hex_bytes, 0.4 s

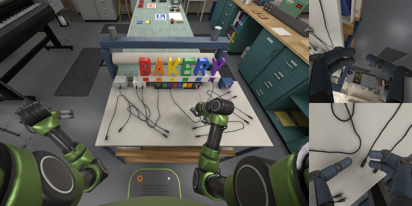R 290 673 349, 16 99 5, 72 -9 -69, 32, tips 0 -25 129, 12 24 131, -12 24 130. L -488 586 319, 12 87 48, -98 19 -10, 21, tips 0 20 130, 12 -18 131, -12 -18 131. Base. Head 0 55. Camera 739, 0 82 57, 100 0 0

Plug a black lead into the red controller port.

68B88990987B60BC96BF5800800800800800800800800800800804801800800800D64800800800800800800800800800800800800800800
